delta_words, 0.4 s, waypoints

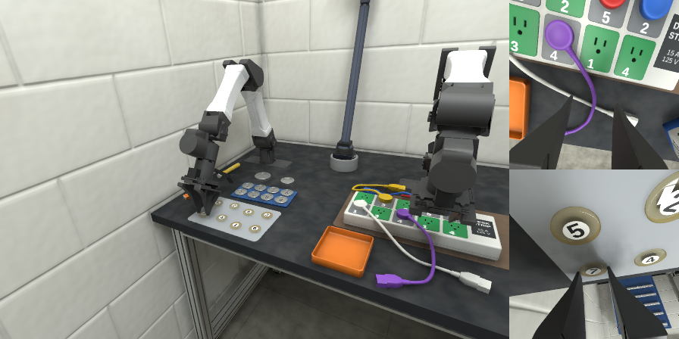R -182 440 717, -27 83 -48, 87 0 -49, 31. L 355 354 505, 5 100 8, 87 0 -49, 50. Camera 455, -3 40 91, 100 7 0

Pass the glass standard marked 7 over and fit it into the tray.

R right 20 up 52 near 2 tipnear 2 cw 4 tipright 2 close 1 L left 62 down 6 away 28 tipaway 2 ccw 16 tipleft 3 close 1
